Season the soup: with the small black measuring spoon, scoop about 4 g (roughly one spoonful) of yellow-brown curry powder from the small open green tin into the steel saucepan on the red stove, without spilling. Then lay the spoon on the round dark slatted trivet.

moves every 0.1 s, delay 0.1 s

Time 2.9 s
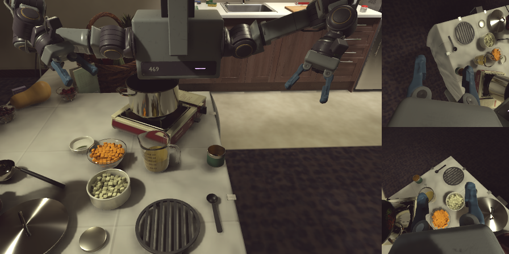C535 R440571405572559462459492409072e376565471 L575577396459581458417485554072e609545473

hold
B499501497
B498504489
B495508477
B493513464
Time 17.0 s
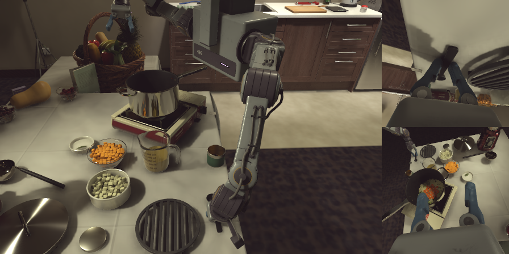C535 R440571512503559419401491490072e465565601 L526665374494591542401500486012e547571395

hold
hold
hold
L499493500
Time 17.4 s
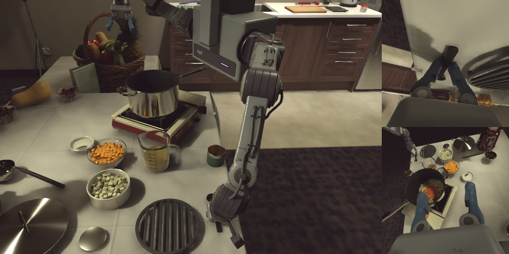C535 R440571512503559419401491490072e465565601 L526665374494591542401500486012e547571395

L500483500
L500468500
L500456499
L500449500
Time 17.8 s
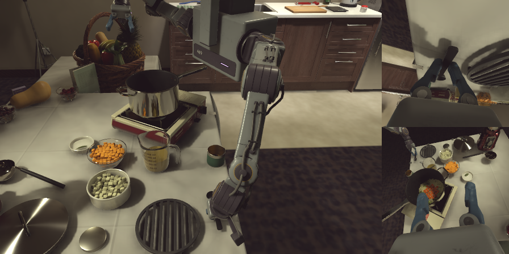C535 R440571512503559419401491490072e465565601 L526660374494591542401500486012e548564395

L500447500
L500454500e510464507
L501465500e508474506
L500478500
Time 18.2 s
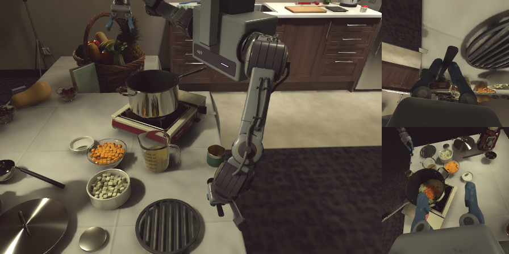C535 R440571512503559419401491490072e465565601 L526645373494591541401499486012e550552397

hold
hold
hold
hold
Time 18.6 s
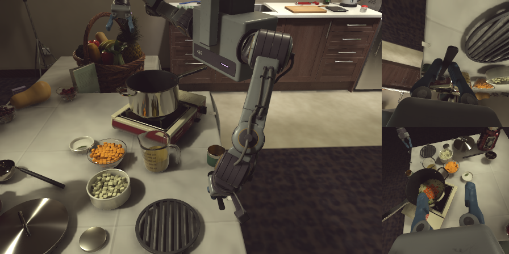C535 R440571512503559419401491490072e465565601 L526641374494591542401500486012e550550398

hold
B499497500
B494490500
B487478500
B480467500
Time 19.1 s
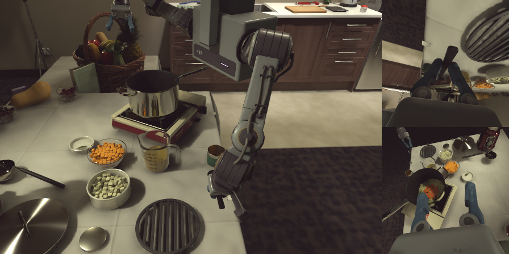C535 R440571515503559419401491490072e464565606 L525640376494591542401500486012e550551403

B474457500
B470450499
B468445499
B467444499
